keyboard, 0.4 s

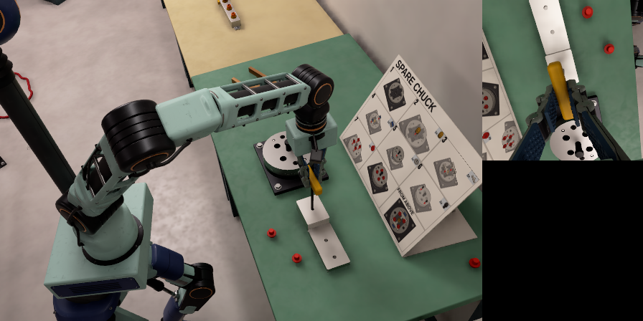R 66 851 683, 0 100 1, -96 1 -29, 17. Base. Camera 1015, -9 75 66, 99 12 0

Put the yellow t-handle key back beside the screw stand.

> f4 s1 x17
